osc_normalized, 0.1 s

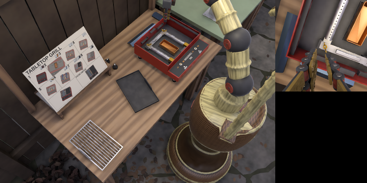R 593 -429 997, 0 -1 -100, -18 98 -1, 18. Base. Camera 184 794 2218, 23 -44 -87, -89 -45 0

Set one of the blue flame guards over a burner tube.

[0.044, -0.136, 0.028, 0.001, 0.002, -0.073, 0.12, 0.000, 0.000, 0.000]
